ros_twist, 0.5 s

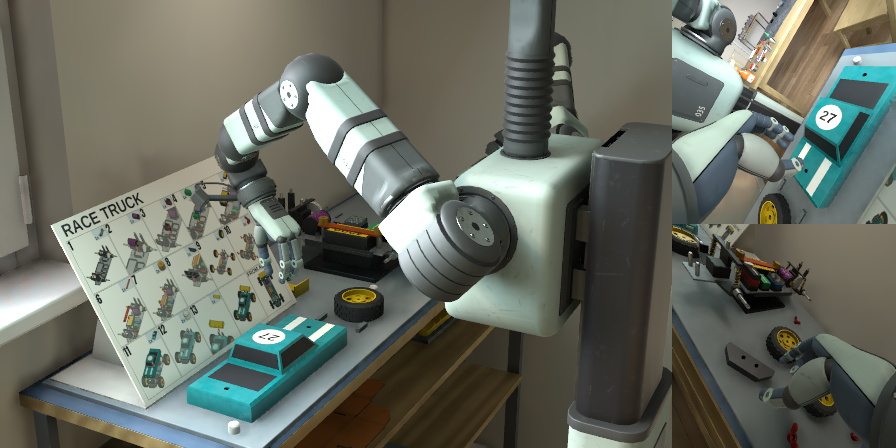R 346 -548 79, -8 25 -97, 94 33 0, 28, tips 13 12 105, 13 66 105, 5 37 63, -9 34 55. L 434 52 150, 0 -1 -100, 97 -24 1, 24, tips 13 -21 104, 20 -57 106, 5 -57 106, -9 -34 55. Base. Camera -377 1283 772, 46 -82 -35, -87 -49 -1

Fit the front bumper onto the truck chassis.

right_twist: {linear: {x: 0.026, y: 0.012, z: 0.001}, angular: {x: 0.00, y: 0.00, z: 0.12}}
right_gripper: {position: 0.027}
right_thumb: {thumb_x: 0.000, thumb_y: 0.000, thumb_z: 0.000}
right_index: {index_x: 0.000, index_y: 0.000, index_z: 0.000}
right_middle: {middle_x: 0.000, middle_y: 0.000, middle_z: 0.000}
right_ring: {ring_x: 0.000, ring_y: 0.000, ring_z: 0.000}
left_twist: {linear: {x: -0.001, y: 0.000, z: 0.000}, angular: {x: 0.00, y: 0.00, z: 0.00}}
left_gripper: {position: 0.024}
left_thumb: {thumb_x: 0.000, thumb_y: 0.000, thumb_z: 0.000}
left_index: {index_x: 0.000, index_y: 0.000, index_z: 0.000}
left_middle: {middle_x: 0.000, middle_y: 0.000, middle_z: 0.000}
left_ring: {ring_x: 0.000, ring_y: 0.000, ring_z: 0.000}
cmd_vel: {linear: {x: 0.000, y: 0.000}, angular: {z: 0.000}}
